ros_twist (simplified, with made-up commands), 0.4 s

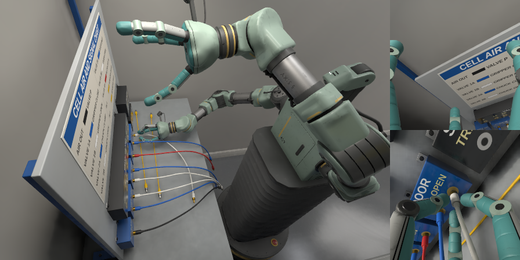R 713 -312 923, 99 0 -16, -16 0 -99, 19, tips 0 -17 147, 15 9 146, -15 9 147. L 655 40 1536, 98 0 -17, 0 -100 0, 142, tips 0 82 147, 71 -41 147, -71 -41 147. Base. Camera 639 403 1732, -19 -65 -74, -98 20 8

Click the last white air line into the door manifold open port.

right_twist: {linear: {x: 0.000, y: 0.000, z: -0.001}, angular: {x: -0.01, y: -0.03, z: 0.00}}
right_gripper: {position: 0.016}
right_thumb: {thumb_x: 0.000, thumb_y: 0.007, thumb_z: 0.001}
right_index: {index_x: -0.004, index_y: -0.003, index_z: -0.001}
right_middle: {middle_x: 0.007, middle_y: -0.003, middle_z: 0.001}
left_twist: {linear: {x: 0.000, y: 0.000, z: 0.000}, angular: {x: 0.00, y: 0.00, z: 0.00}}
left_gripper: {position: 0.142}
left_thumb: {thumb_x: 0.000, thumb_y: 0.000, thumb_z: 0.000}
left_index: {index_x: 0.000, index_y: 0.000, index_z: 0.000}
left_middle: {middle_x: 0.000, middle_y: 0.000, middle_z: 0.000}
cmd_vel: {linear: {x: 0.000, y: 0.000}, angular: {z: 0.000}}
